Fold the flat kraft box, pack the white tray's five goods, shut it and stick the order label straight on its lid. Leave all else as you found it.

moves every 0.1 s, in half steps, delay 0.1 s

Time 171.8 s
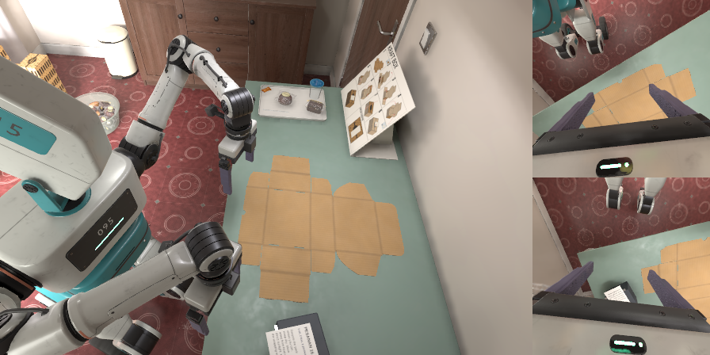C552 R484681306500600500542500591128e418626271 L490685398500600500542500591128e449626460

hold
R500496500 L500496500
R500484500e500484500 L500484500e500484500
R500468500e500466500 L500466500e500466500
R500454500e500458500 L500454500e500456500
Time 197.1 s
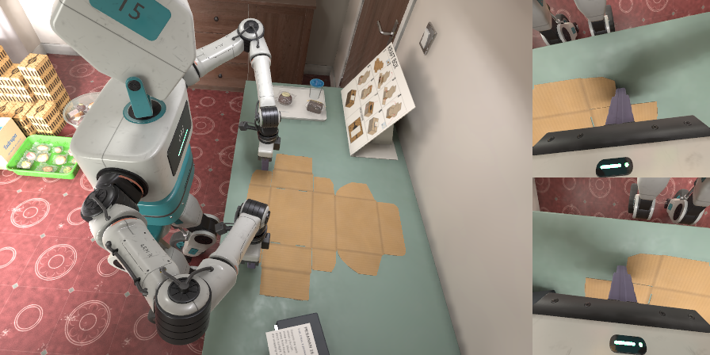C552 R501730347499600493511507599000e474634288 L511730443500600506511494599000e495634507

R501502513 L499502487
hold
R501504513
hold
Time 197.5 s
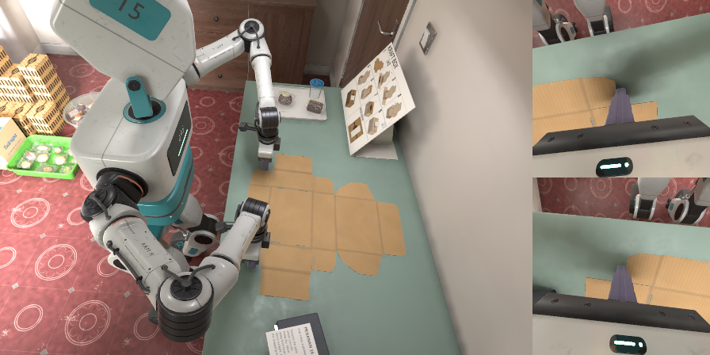C552 R501730347499600492511508599000e475634289 L511730443500600507510492599000e496634506

L499504487
R501502513 L498502484e501496496
R502500516 L498500484e501494496
R502496516 L498496484
R502492516 L498492484
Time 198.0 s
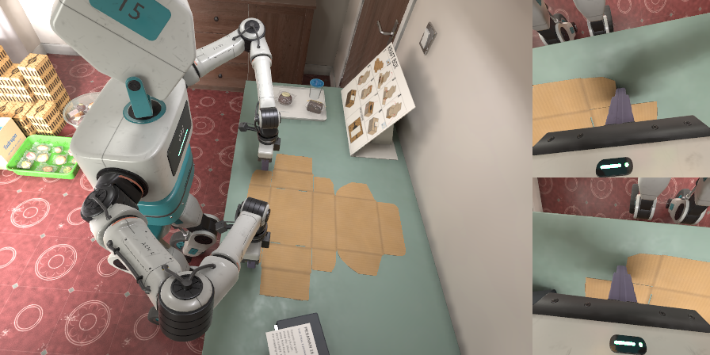C552 R501730347499600492511508599000e475633289 L511730443500600508510492599000e496633505

R502486516 L498486482
R502482518 L498482482
R502480518 L499480480
R503480520 L497480480
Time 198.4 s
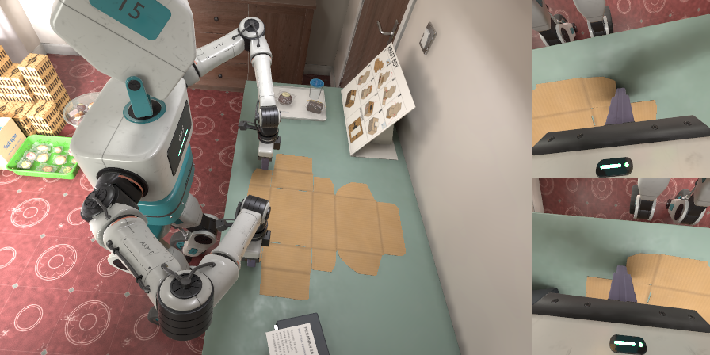C552 R501728348499600491511509599000e475632289 L511728443500600508511492599000e496632505

R503482520 L498482482
R502488518 L498490484
hold
hold
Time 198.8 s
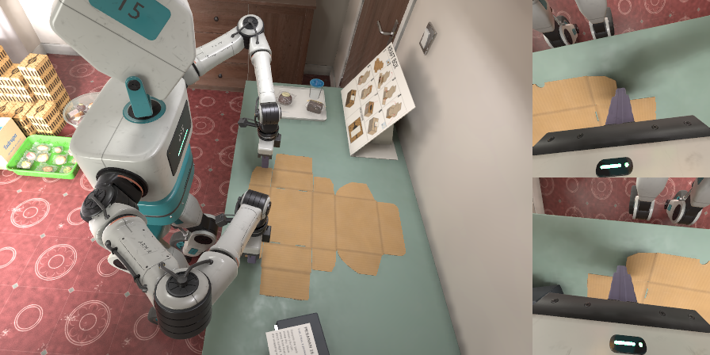C552 R501724349499600492511508599000e474631290 L511724441500600508511492599000e495630505

hold
R501518498 L501518503
R499534487 L502532516
R499530491 L501530509
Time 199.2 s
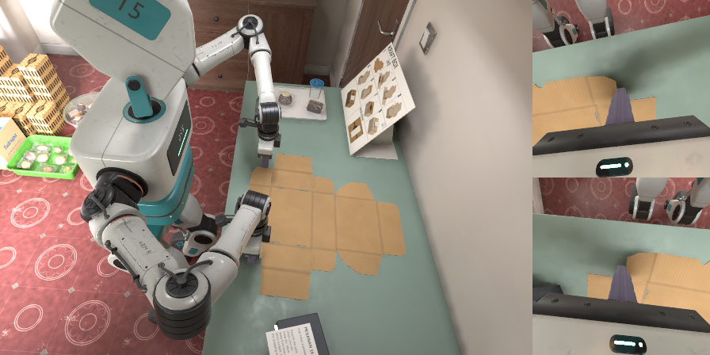C552 R501725348499600492511508599000e474632289 L511726442500600507511493599000e495631506

R499518502 L498518499
R501506509 L499506491
R502500516 L499498485
R502488516 L498488482
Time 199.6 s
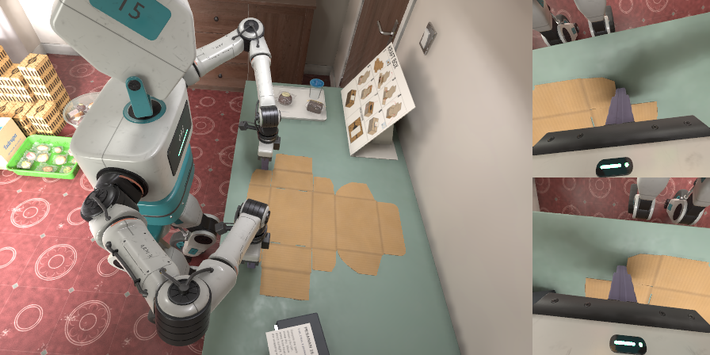C552 R501730347499600493511507599000e474634288 L511730443500600506511494599000e495634506

R504478519 L499478480
R503468525511500498500 L499468476489500500500
R504464529518500498500e480488486 L496464471482500502500
R504460540520500497500e481488488 L496460460478500502500
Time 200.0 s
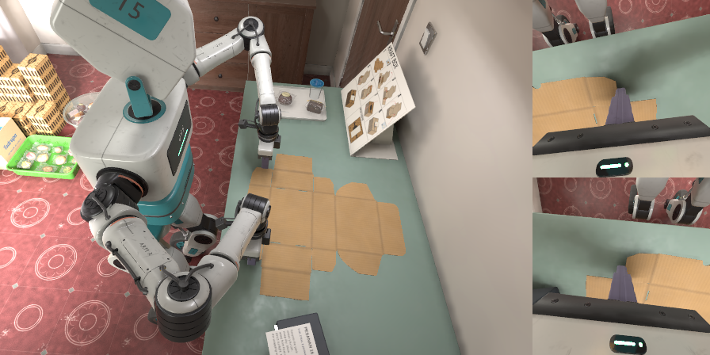C552 R501726349499600494511506599000e473633288 L511726442500600506511494599000e495632506

R507462554522500498500e491492496 L495462447478500502500e492490505
R508476572522500498500 L493476429478500502500e505490487
R510494579520500497500 L492492422480500503500e517504479
R509508576520500497500 L492508426480500501500e520512476
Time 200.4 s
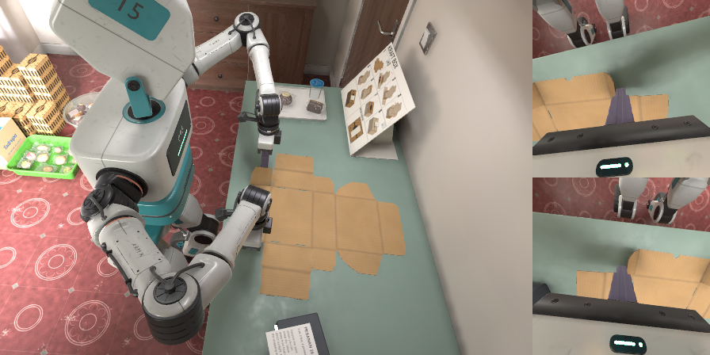C552 R503718359501600508511492599000e472630288 L510718431498600491511509599000e493630507

R506526567520500497500 L492526432480498501500
R506540552514500497500 L495540447487500501500
R505546536507500498500 L496546462493500502500
R502544522 L497544480
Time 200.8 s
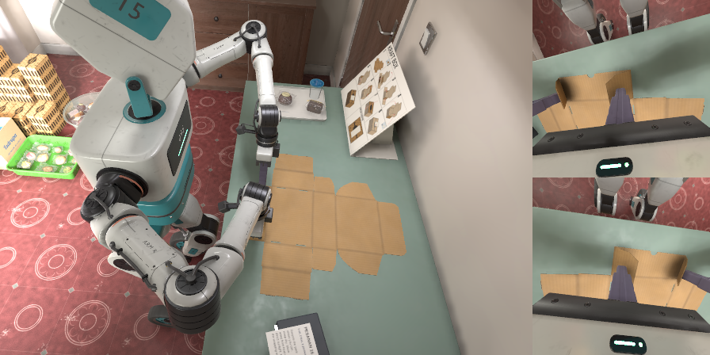C552 R504723374502598520511480597000e478634293 L508723417497598479511521597000e498634501

R501536509 L499536491498500499500
R501520503 L499520497
R500508500 L501508498
R500480500499500502500 L499480497502500501500
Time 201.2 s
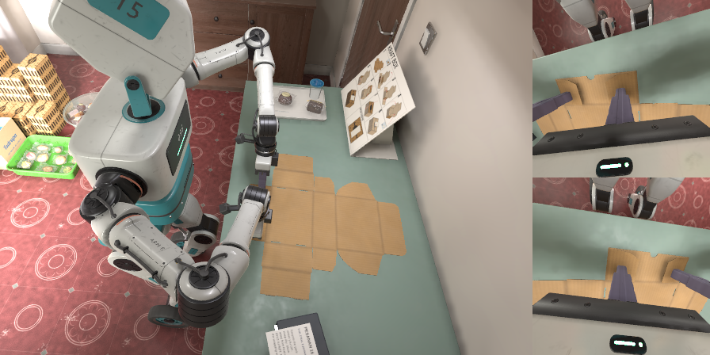C552 R504729377503598521511478597000e481637295 L508729414498597478510522597000e501637499

R499444502496500500500 L499444497504500500500
R501420503494500500500e493454508 L498420499506500500500
R505422498493500502500e491454507 L503422503506500500500
R524444482493500502500e492472503 L530446512506500500500
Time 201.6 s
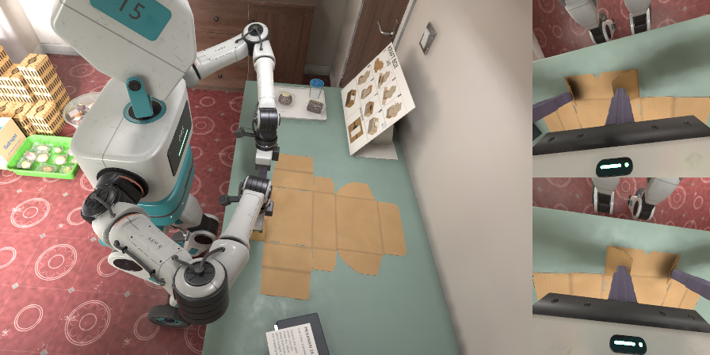C552 R504718377503598519511481598000e480631296 L508718414498598481510519598000e500632498

R546468464493500502500e496488500 L555470524509500499500
R564488452490500503500 L573486533511500500500
R571500444489500502500 L582498538511500500500
R574506443489500500500 L585508540510500497500e506504490
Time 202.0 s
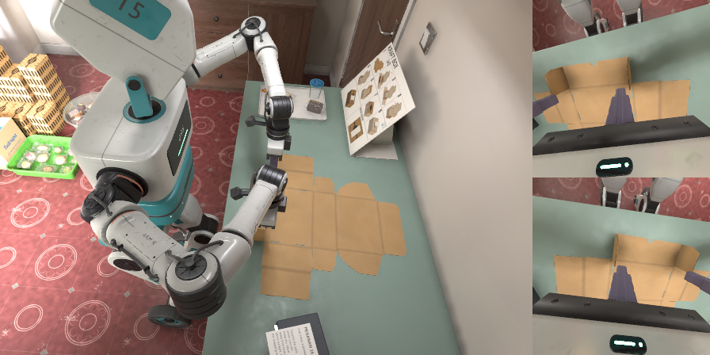C552 R514710370501599513511487599000e479628296 L519710418498599487510513599000e499628498

R574510443489500500500 L585512540510500497500e508504484
R574518443489500500500 L583516541511500498500
R574522443489500500500 L583524541511500498500
R572524442489500500500 L584526539510500497500
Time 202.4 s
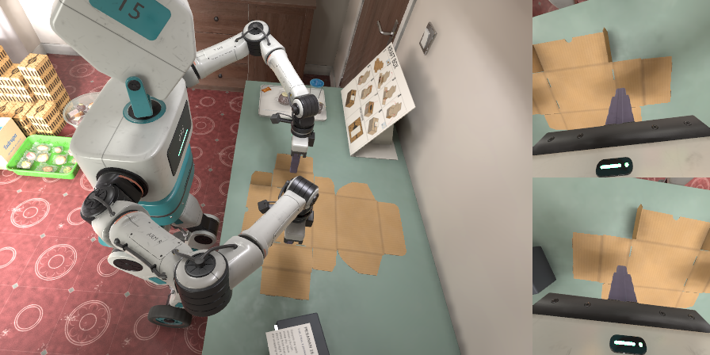C552 R530712357500600505511495599000e482631298 L537712427498600495510506599000e501631494

R572524442490500498500e521514523 L584526539510500497500
R570528446490500498500e523516528 L580528538510500497500
R564534452490500498500e526522532 L572534535510500497500
R545552468494500500500 L553550523508500497500
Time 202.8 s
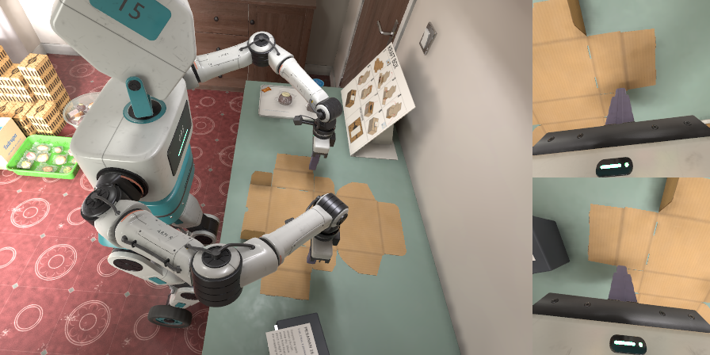C552 R546718345499600498511502599000e487635304 L556718436499600502511498599000e505636487

R527564485496500499500 L531564510
R513552494 L513554501
R504530500 L505532498
R501512503 L501512498
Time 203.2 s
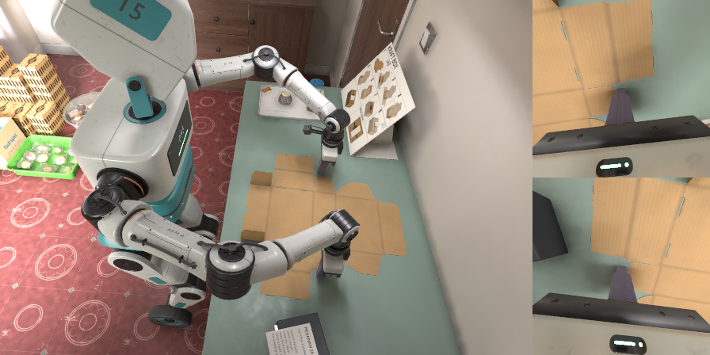C552 R553729340499600494511506599000e491642308 L564730439499600505511495599000e508644482

hold
hold
R502506505 L501506496500502500500
R503504508 L505506493
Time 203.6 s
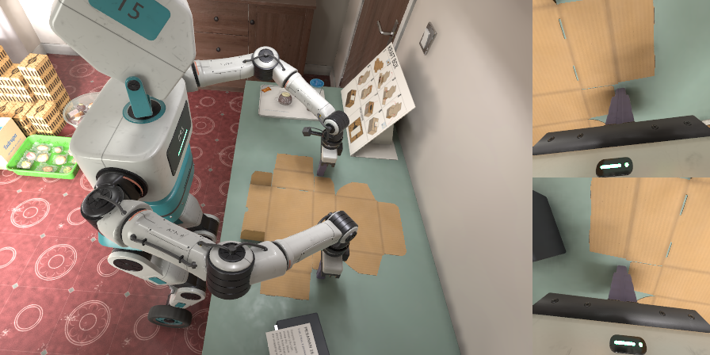C552 R553730340500600494511506599000e491642308 L564730439500600505511495599000e508644482

R505504510 L506504490
R502504511 L505504487
R503504514 L501504487
R503504514 L499504487
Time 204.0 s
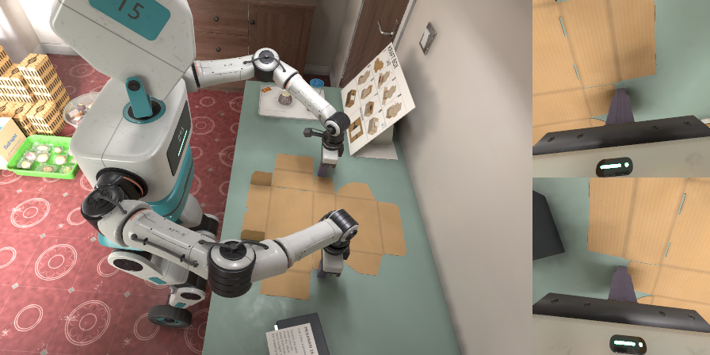C552 R554730341500600494511506599000e492642309 L564730438500600506511494599000e508644480

R502504511 L499504487
R501502513 L499504485
R502500516 L498502484
R502498516 L498498482
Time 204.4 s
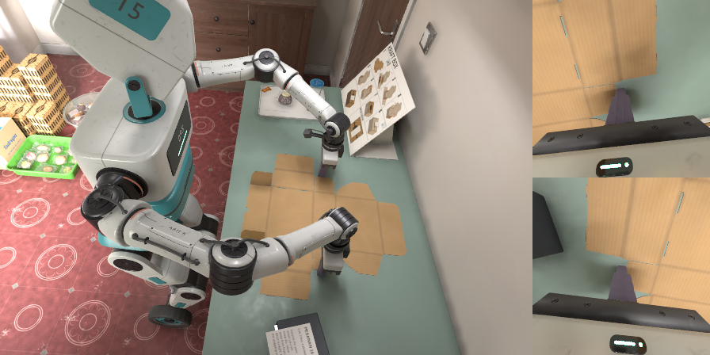C552 R554730342499600493511507599000e492643310 L564730438500600507511493599000e508644479

R502492516504500500500 L498494482
R502486516 L498488482
R502482518 L496482481
R501480520 L495480481
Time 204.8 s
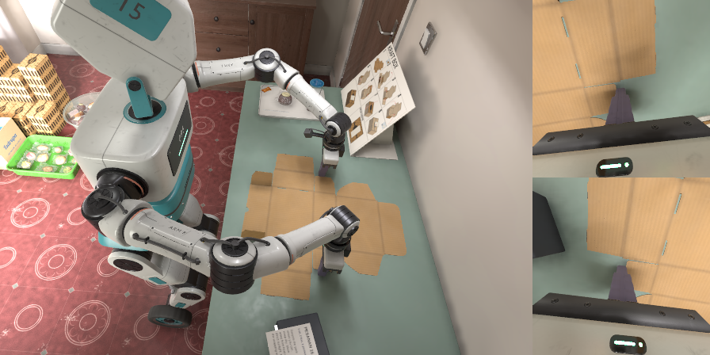C552 R554728342499600492512508599000e492642310 L565729437500600507511493599000e508644479

R500480522 L495480479
R500480522 L495482479
L496488481
hold
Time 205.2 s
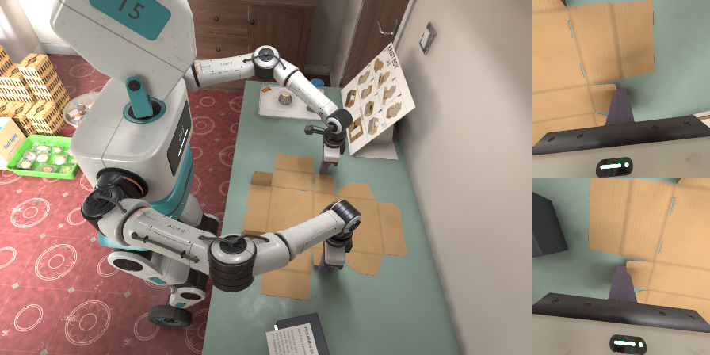C552 R554724343499600492512508599000e492640311 L564725436501600507511493599000e508642479

R501502515
hold
R499504513 L497506486
R498518499 L498520499
R498532489 L500532511
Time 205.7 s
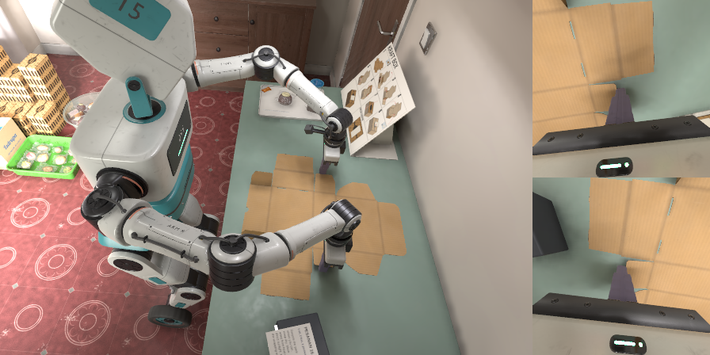C552 R554724343499600492512508599000e492640311 L564724436501600507511493599000e508641479

R498530493 L499530508
R499518502 L500518500e501502498
R500506511 L497506490
R501498513 L499498485
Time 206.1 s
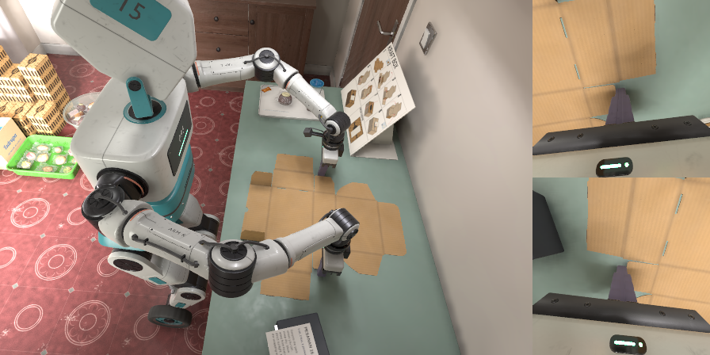C552 R554730342499600494511506599000e492643309 L564730438500600505512495599000e508644480

R502488516 L498490482
R502480518 L497480480
R501470524509500499500 L497468475491500501500
R504462529516500498500 L496462471484500502500
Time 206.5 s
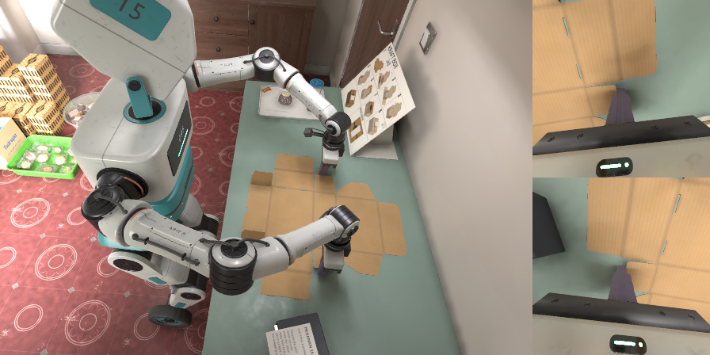C552 R554728342499600493512507599000e492642310 L564728437500600507511493599000e508642479

R505458543520500497500e491482490 L494460459480500503500
R506462556520500497500 L493464446480500503500
R508476572520498497500 L491476430480502503500
R510494579520500497500 L490492421480500503500
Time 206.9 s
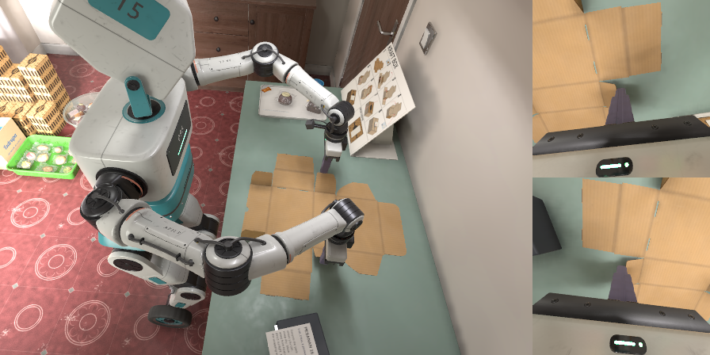C552 R555718349501600504512496599000e491638309 L564719430499600495511505599000e507640481

R510508575520500497500 L493508424480500501500
R507526569518500498500 L492526432482500502500
R507542554513500499500 L493540446487500501500
R504548538509500499500 L496546462491500501500
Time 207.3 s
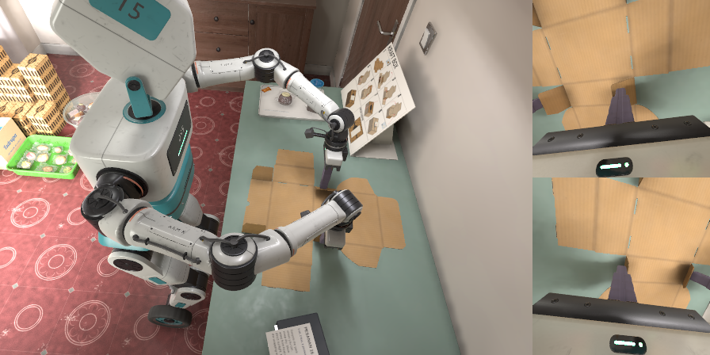C552 R557720365502598518511482598000e493642313 L562721414497598481511519598000e509644477

R503544520 L498544478
R501536509 L499536491
R499522502 L499522497
R500504500 L498516499502500501500
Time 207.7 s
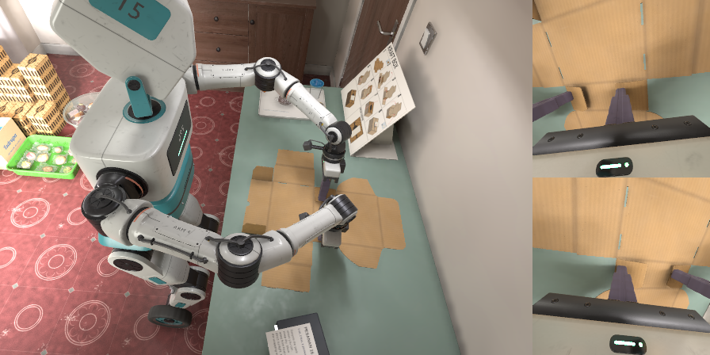C552 R557729371503597522511478597000e495648315 L561728408497597477511523597000e509649474

R500476500495500502500 L498488499506500500500
R500444500493500502500e502460511 L498452499508500501500
R499424502491500501500 L500422500509500499500e498452484
R498424499491500501513 L499420502509500499516e496450481
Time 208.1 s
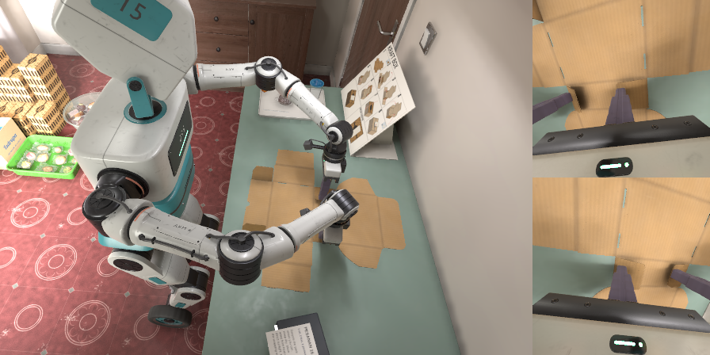C552 R557724371502598519511481597000e495644316 L561724408497598481511519597000e510646473

R501440487490500505500 L492442514514500503500
R502460473486500509540 L486464531518500509540
R503480460480498514500 L478480545521502517500
R502496451479498515500 L476492551521502517500
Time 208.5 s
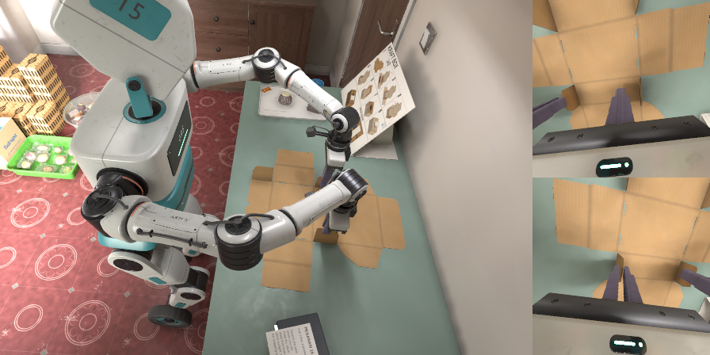C552 R557710368499599510512490599021e495636321 L559710411495599491511510599000e509637469

R500502468487500510500 L486498531515500510500
L496500511
hold
hold
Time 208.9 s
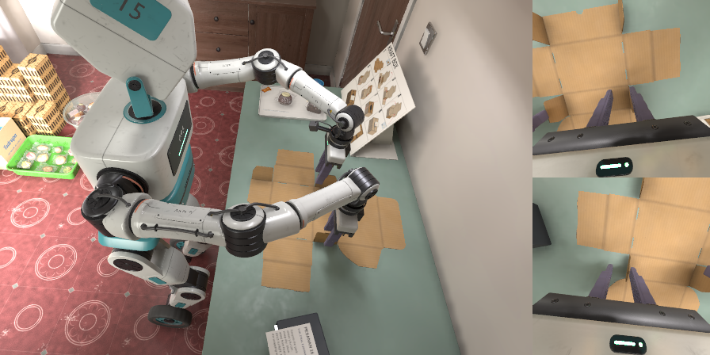C552 R557710362491600501512500599040e497637326 L556709418486599502511500599040e509637466

hold
hold
R504514523500500500497 L505510521499502502497
R506532541500500500490 L507526542499502502490
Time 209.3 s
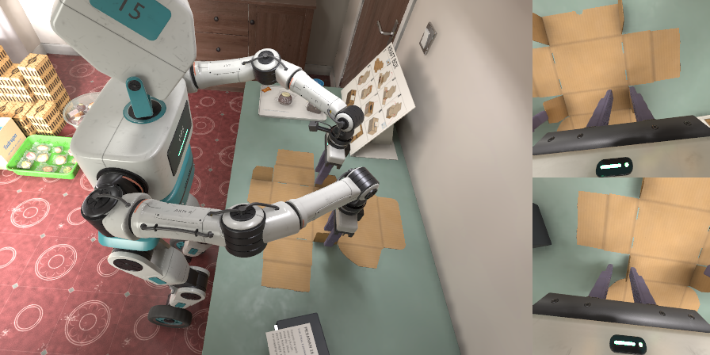C552 R558710362492600501512500599040e497637326 L556709419486599502511500599040e509637466

R505552532 L507548533
R503562510500500500460 L501560509
R501542498 L499540497
R501514498 L500514500
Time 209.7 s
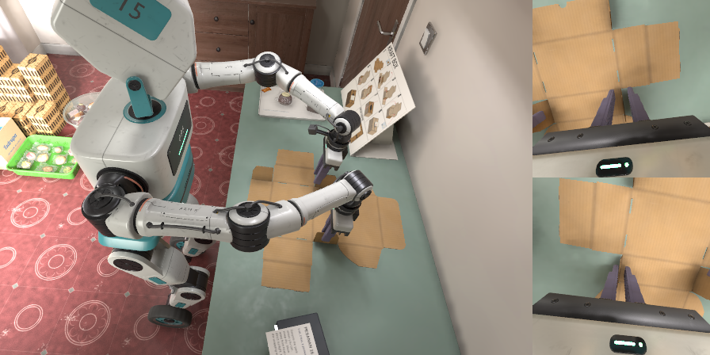C552 R558721367491600500511501599004e499643332 L557720424485599502512500599030e509641470

hold
R498502499499500497500 L500500500
R496498499498500484500
R492496499495500470500 L500500500501500498496
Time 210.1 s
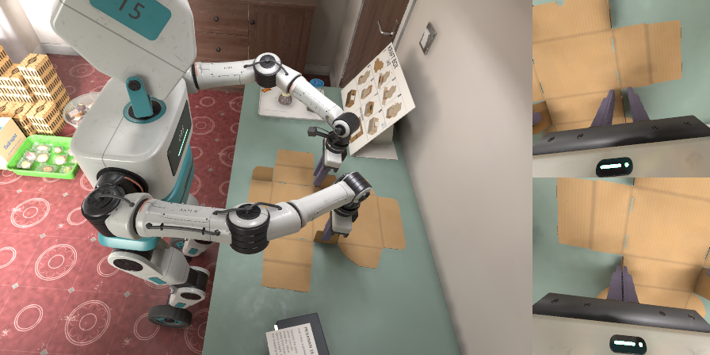C552 R558721368493600500512501599001e499643331 L557720424485599502512500599030e509642470

R487494499496500462500
R485496501496500460500e471450443 L503502499500500500494
R485498501494500459500
R483498500494500459500
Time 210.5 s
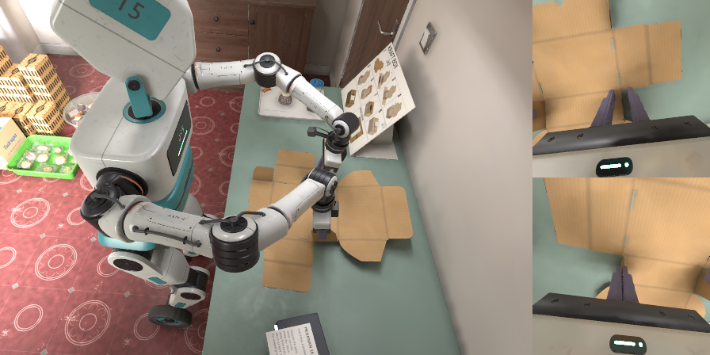C552 R555719368523597496512501599001e493633317 L557720424486599502512500599025e509642470

R482500502494498459500 L500502500
R480502501494498459500 L500502500500500500496
R480504501496500462500
R480506501495500464500 L500500500500500500480
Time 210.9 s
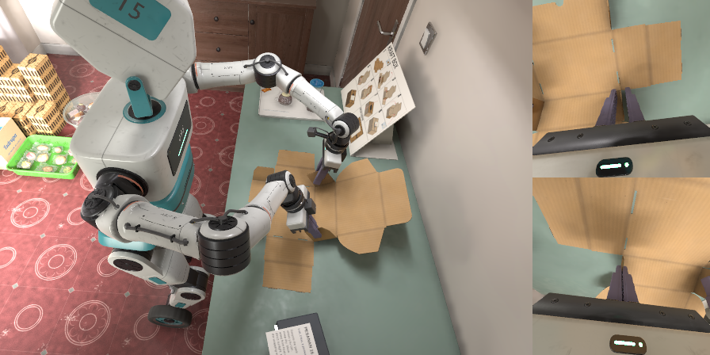C552 R552718368554584493512501599001e489626313 L557721424486599502512500599020e509642470

R486506503497498475500
R492506499498500493523
hold
R498506499
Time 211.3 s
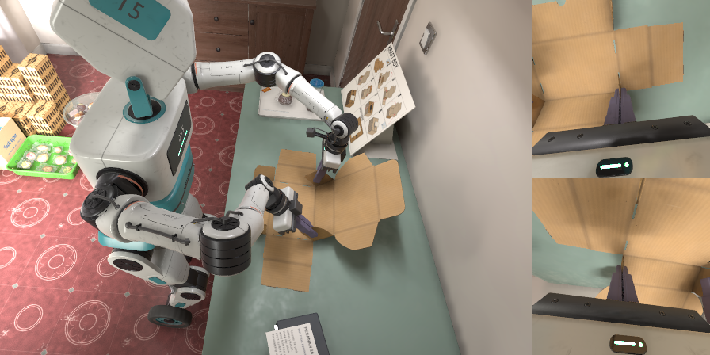C552 R550718369567574492512499599001e489627313 L557720424487599502513500599001e509642471

hold
R500502500498498499500
hold
R500498500
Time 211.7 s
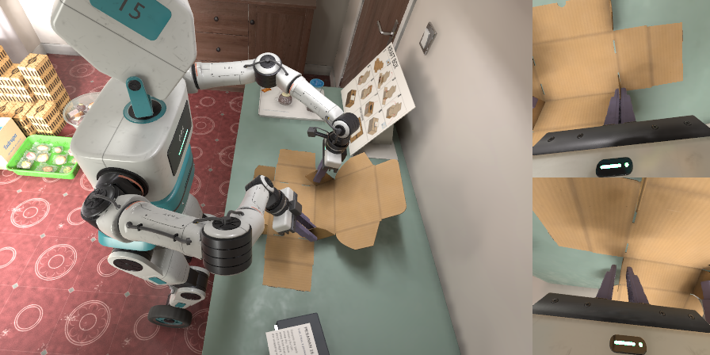C552 R549719368566575492512500599024e490627313 L557720424486599502512500599001e509642470

R484478502 L497502501498498489500
R459450506500500500504 L493504502496498471500
R443442508504508501500 L488504504496500462500
R441450507510518506515 L486504503496500462500e476460566
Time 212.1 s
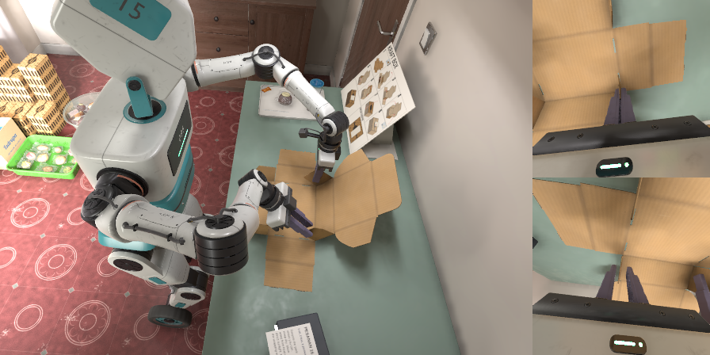C552 R543712369566574492512500599024e488623312 L556721424500600501511499599001e508639477

R444466506522536515500 L487504501496500462500
R444480506532554521510 L485506501496502462500
R444488506538562523500e494496493 L486506503495502464500
R444490506539564526511e491498486 L486506503495500464500
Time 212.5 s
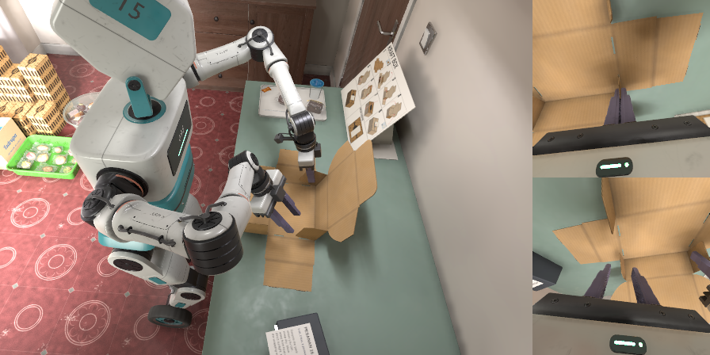C552 R530705371554584488543484589049e485619310 L553722425530595497512500599001e503632490

R443494508541564527500e490506477 L487508501496500462500
R443500508540564524518e488512470 L489510500496500462500
R446506507533566526500e496514483 L492510499496500471500
R448512508523568530517e504512500 L496508499498500484500
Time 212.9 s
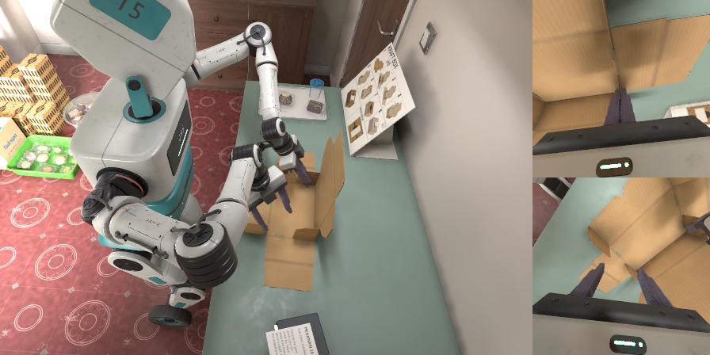C552 R518704372532595494583475550078e482620306 L550724425555583493512500599001e501631494

R446520507517568534500e509514504 L500510500499500491500
R443530508515568534505e509520499 L499512502499500491500
R455542506511554526500
R471556504507532516500
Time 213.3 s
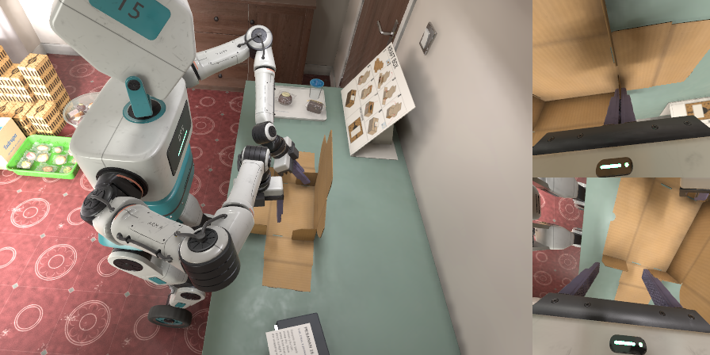C552 R506709374505600498600495498100e484623305 L549724425562578492512500599001e502633494

R487564501503514508500
R496570500
R500550500
R502520501
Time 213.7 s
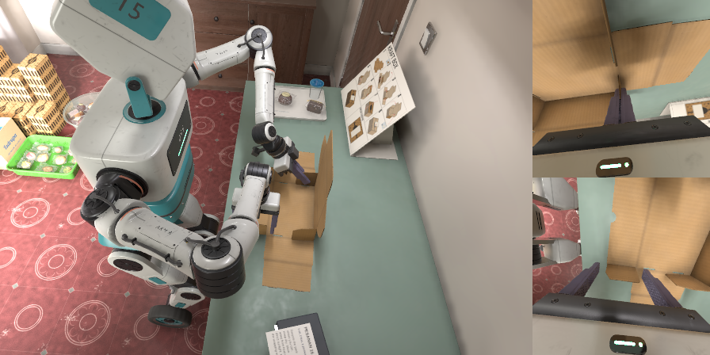C552 R503723374499600499599501488100e487631305 L549724425562578492512500599001e502633494

R502502501
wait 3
R502500501
hold
R502500501
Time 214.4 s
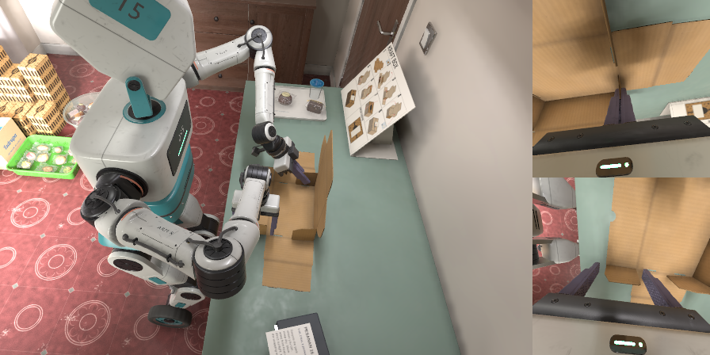C552 R503724374500600500599500488100e487632305 L549724425562578492512500599001e502633494

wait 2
R509500499 L497516501
R518500498500500500497 L497518501
R522500498 L497520501
R522500498 L497524501
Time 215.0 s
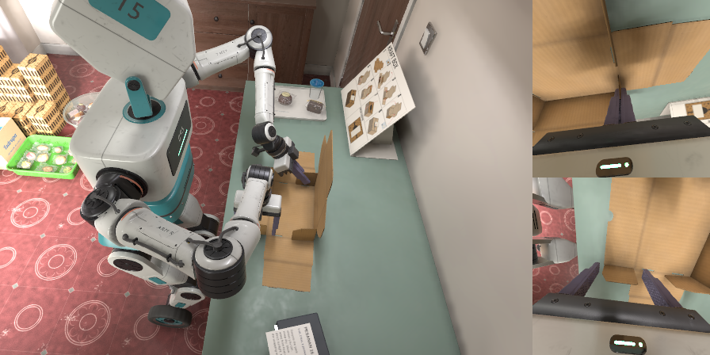C552 R505724374500600500599500488100e487633305 L549724425562578493512500599001e502633494

R516492498
R515482499
R518476498
R520476497e495482502
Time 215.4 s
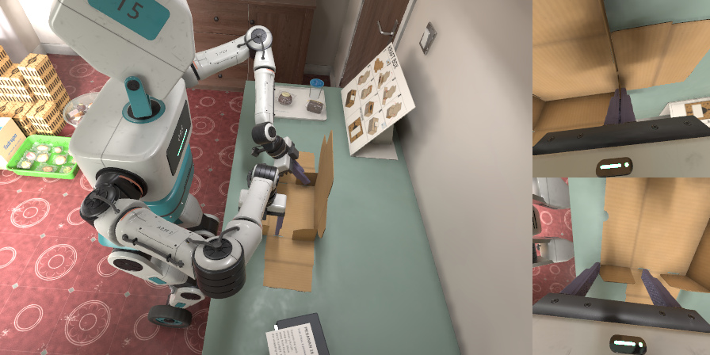C552 R507722374499600500599501489098e487632306 L549724425562578493511500599001e502634494

R525476497
R529474496499500497491
R536472495
R543472495499500497483
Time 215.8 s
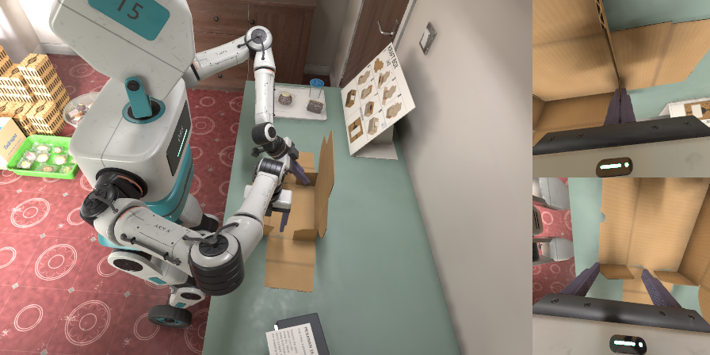C552 R511716373499600500599501488098e487629306 L549724425562578494510500599001e502634494

R549476495
R554480493501500498480
R559490491
R556498494
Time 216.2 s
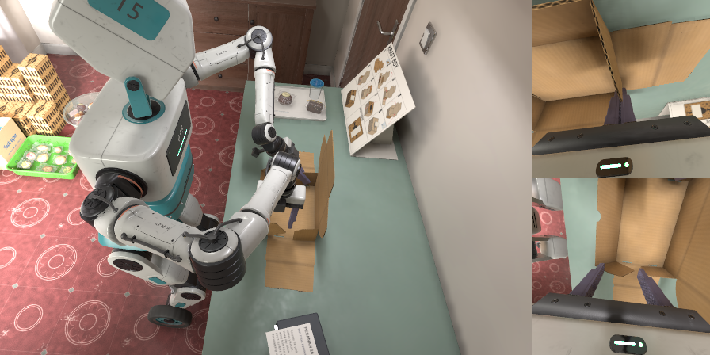C552 R520710372498600500599501489078e487628307 L549724425562578494510500599001e502634494

R552504494
R545510494
R527514496499500497500
R510516497499500497497
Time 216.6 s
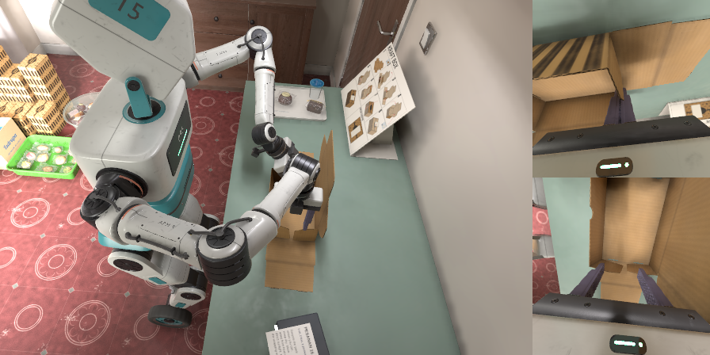C552 R531710371499600500599501489078e490631310 L549724425562578494510500599001e502634494

R501518496
R500522496 L497522501
L499508502500502504500
R497520497 L501496503501502509523
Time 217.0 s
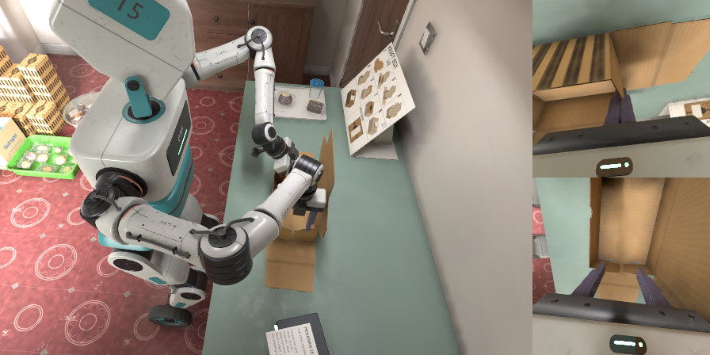C552 R532711371500600500599500488074e490631311 L549724425562578494510500599001e502634494

R495520496 L500492500501502509500
hold
hold
hold
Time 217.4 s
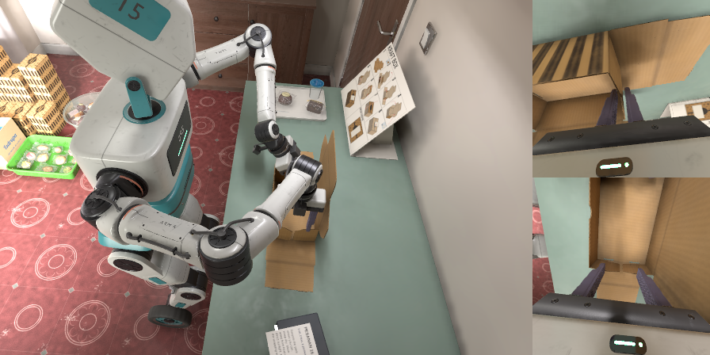C552 R533711371501600500599499489075e490631310 L549723425558581494512500599024e501632494

hold
R494520498502500501497 L499496502
R494524498508500501500 L481472504
R493526495515500499492 L462448504
